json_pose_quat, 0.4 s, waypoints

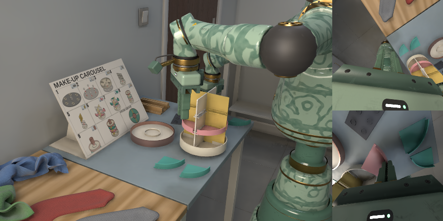R 423 -151 879, 0 0 -100, -40 -92 0, 3. L 330 399 1083, 0 -1 -100, 63 -78 0, 18. Base. Camera 33 1161 1440, 38 -84 -40, -90 -43 3
{"right": {"position": [0.423, -0.151, 0.879], "rotation": [0.000, 0.979, -0.203, -0.002], "gripper": 0.003}, "left": {"position": [0.330, 0.399, 1.083], "rotation": [0.002, 0.943, 0.332, -0.003], "gripper": 0.018}, "base": [0.000, 0.000, 0.000]}

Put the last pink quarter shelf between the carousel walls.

{"right": {"position": [0.449, -0.124, 0.888], "rotation": [-0.003, 0.997, 0.079, -0.001], "gripper": 0.000}}
